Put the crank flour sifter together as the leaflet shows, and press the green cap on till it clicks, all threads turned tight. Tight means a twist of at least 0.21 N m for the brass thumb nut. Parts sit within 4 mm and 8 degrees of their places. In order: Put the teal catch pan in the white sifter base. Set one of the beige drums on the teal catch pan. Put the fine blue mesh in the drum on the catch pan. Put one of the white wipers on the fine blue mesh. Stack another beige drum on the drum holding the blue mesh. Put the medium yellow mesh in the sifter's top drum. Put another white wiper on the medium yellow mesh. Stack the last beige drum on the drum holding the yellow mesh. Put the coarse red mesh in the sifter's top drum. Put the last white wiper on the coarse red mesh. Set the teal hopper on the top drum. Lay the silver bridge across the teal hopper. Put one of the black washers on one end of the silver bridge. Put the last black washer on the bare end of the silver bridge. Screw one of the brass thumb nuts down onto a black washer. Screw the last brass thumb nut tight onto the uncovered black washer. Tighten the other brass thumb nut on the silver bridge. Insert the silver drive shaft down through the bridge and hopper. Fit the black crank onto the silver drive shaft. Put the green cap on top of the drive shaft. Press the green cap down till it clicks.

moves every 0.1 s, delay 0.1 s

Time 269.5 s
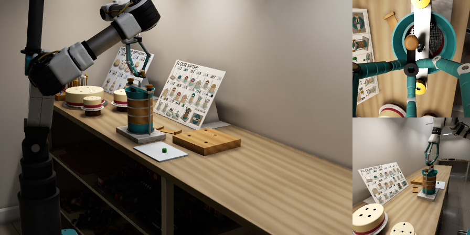C516 R460603789517597516402518497016t500486698i512507698m488508698e472533689

R499501494499501501500
R500501494499501501500
R500502494
R500502494
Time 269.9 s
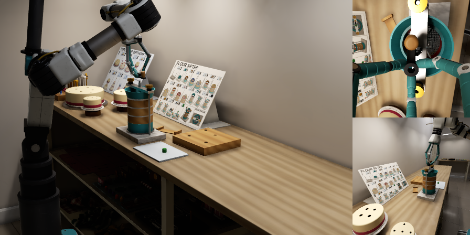C516 R461604787516598515401517497016t500486698i512507698m488508698e472534688

R500502494499500500500
R500502494498501500500
R500502495498501501500
R499502495
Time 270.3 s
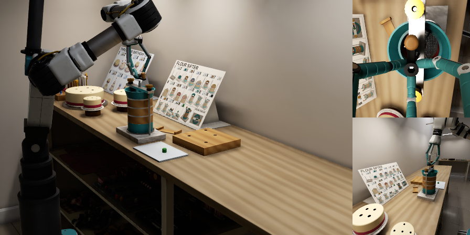C516 R461605785516598514401517498016t500486698i512507698m488508698e473534686

R499503496
R499504497
R498505499
R498505499
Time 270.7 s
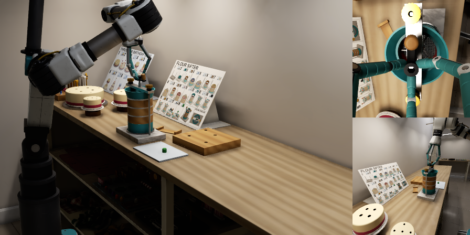C516 R461606783515598513401516498016t500486698i512507698m488508698e473535685

R497505500e500500499
R498505500
R499504501499500501500
R501504502498500502500
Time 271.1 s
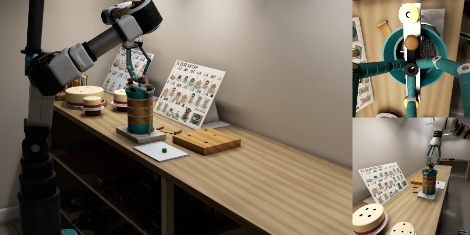C516 R461608783515598513401516498016t500486698i512507698m488508698e473535685

R502503503497500505500
R502504503495500508500t500516494i476485488m523488490
R503504503494500509500
R503504503494500509500
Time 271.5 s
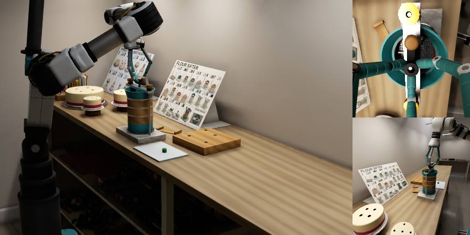C516 R462610783510599510401511498016t500486698i512507698m488508698e474537687

R502505503495500508500
R501505502496500507500
R500506501
R499506501
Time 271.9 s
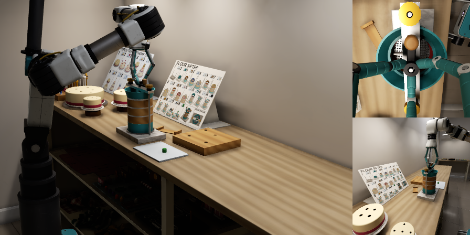C516 R462612783500600503400500497016t500486698i512507698m488508698e476541690

hold
hold
hold
Rt500513496i480488491m518490493
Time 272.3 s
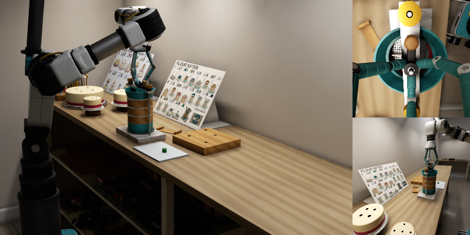C516 R462614783498600502400498497016t500486698i512507698m488508698e476542691

Rt500505498i492495497m507496497
Rt500499500i501500500m500501500
Rt500499500i501501500m499501500
Rt500499500i501501500m499501500
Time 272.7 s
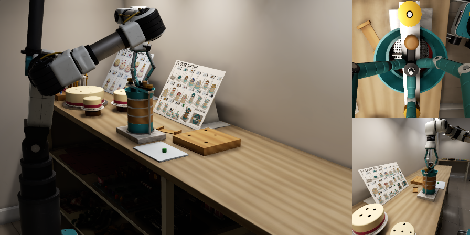C516 R462614783498600503400498497019t500484698i514508699m487508699e476542691

Rt500498500i501501500m498501500
Rt500497500i503501500m497501500
Ri503501500m497501500
Rt500497500i503502500m497501500
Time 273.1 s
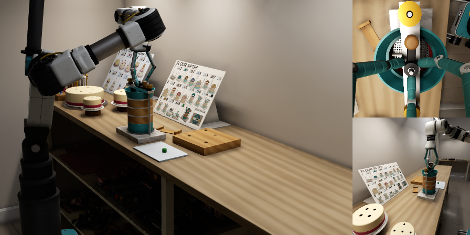C516 R462614783498600503400498497025t500481698i516510699m484510699e476542691

Rt500497501i502501501m498501501
Ri502501501m498501501
R499494501
R499487501
R499473499499501500500t500499500e494488498
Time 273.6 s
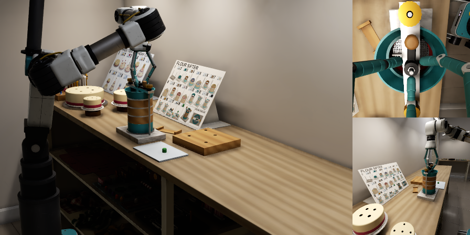C516 R462613783498600503400498497031t500478699i519511700m481511700e476542691

R500461496499504500500t500501500i499500500m501500500e490480496
R505455485500512500500
R512458472500522500500
R519477458500531500500
